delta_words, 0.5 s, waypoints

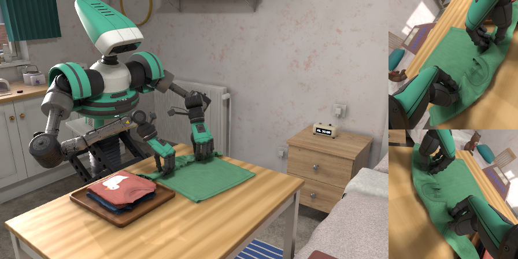R -126 581 1196, -13 99 4, 96 13 -25, 7, tips 15 36 125, 21 60 126, 4 56 125, -13 56 122, -28 60 110. L 3 579 1306, -6 99 13, -35 -14 93, 6, tips 15 -35 124, 21 -55 126, 4 -56 125, -13 -57 122, -28 -58 109. Base. Camera 604, -1 33 94, 100 2 0

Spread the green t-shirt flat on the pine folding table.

R close 7t500511500i500487499m500492499r500492500l500488499 L right 0 close 6t500491501i500507499m500510500r500510500l501510500 B500500500
